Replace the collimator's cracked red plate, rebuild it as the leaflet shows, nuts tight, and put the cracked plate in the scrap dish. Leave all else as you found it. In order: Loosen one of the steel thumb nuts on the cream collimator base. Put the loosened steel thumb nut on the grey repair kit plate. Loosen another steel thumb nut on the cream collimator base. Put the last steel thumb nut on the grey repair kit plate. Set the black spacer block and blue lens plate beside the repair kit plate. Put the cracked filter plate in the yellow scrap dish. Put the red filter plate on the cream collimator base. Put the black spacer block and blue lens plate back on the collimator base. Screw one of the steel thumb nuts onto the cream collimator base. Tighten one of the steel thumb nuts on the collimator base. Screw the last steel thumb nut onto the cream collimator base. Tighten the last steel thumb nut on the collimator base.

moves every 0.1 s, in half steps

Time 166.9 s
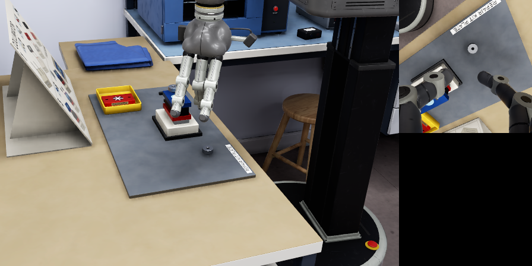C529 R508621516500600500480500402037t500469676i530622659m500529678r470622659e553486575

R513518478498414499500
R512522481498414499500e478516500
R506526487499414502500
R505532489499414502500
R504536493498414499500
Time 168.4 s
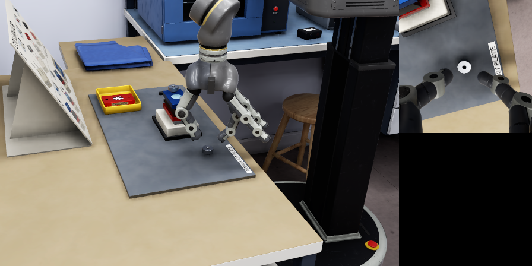C529 R510641511500600500600500495037t500469676i530622659m500529678r470622659e534501576

hold
R499514502
R499526502
R500530500
R500526500
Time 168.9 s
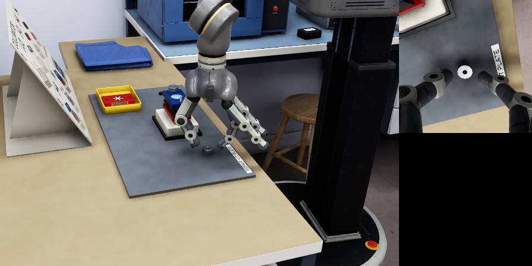C529 R510646511501600500600499495037t500469676i530622659m500529678r470622659e533504575

R502522501
R502514501
R500506500
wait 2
Rt500504500i500502498m500496500r500502498
R502500501t500511500m500489500
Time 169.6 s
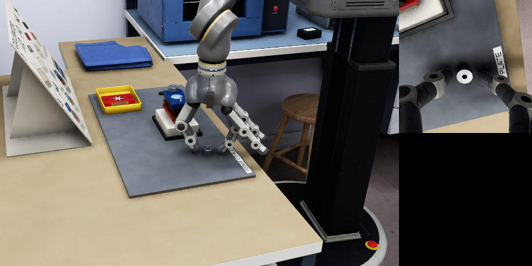C529 R510649511500600500600500495036t500469676i530622659m500529678r470622659e533507574

Rt500502500m500496499
Rt500502500i500503497m500498500r500503497
Rt500505500m500496500
Rt500505500m500497501
Rm500496500
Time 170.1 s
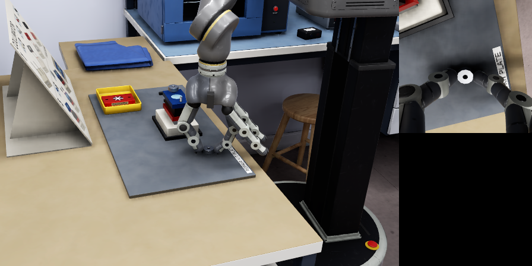C529 R510649511500600500600500495022t500476676i530621660m500521678r470621660e533506574

Rt500501500m500498499
Rt500503498i500502498m500493497r500502499
Rt500506498i500497502m500489496r500497502
Rt500507497i500493505m500489496r500493506
Ri500493506m500489496r500492506
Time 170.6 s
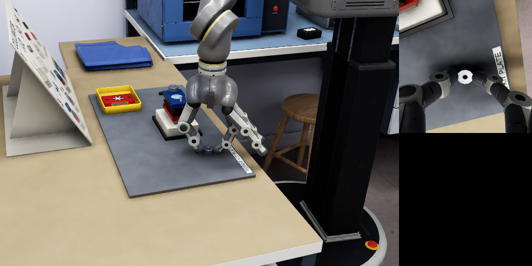C529 R510649511500600500600500495020t500477676i530615665m500520678r470619662e533506574

Rt500508498i500495503r500492506
Rt500507498i500498501r500492506
Ri500498501r500492505
R500498500i500493504r500492505
R500484500r500496502
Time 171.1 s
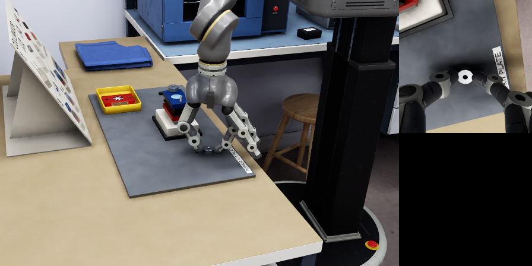C529 R510649511500600500600500495019t500477676i530608670m500520677r470606671e533506574

R500468500i500493504r500495503
R499446502i500495503r500495502
R499428502e520452519
R496412503
R494406508r500495502
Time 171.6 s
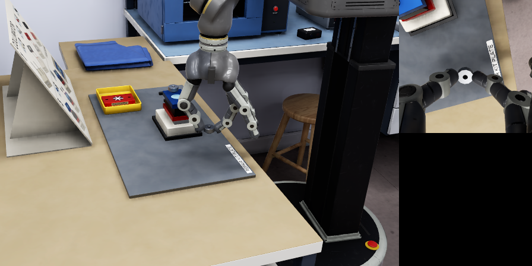C529 R510633512500600499600500495019t500477676i530600675m500520677r470600674e536496579

R480418528
R464438551
R452466570
R447490576
R449506571
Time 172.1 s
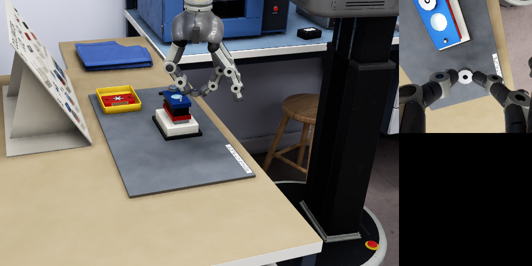C529 R500619526500600499600500495019t500477676i530600675m500520677r470596676e535485592

R456514561
R472520540
R486522520
R495514506
hold
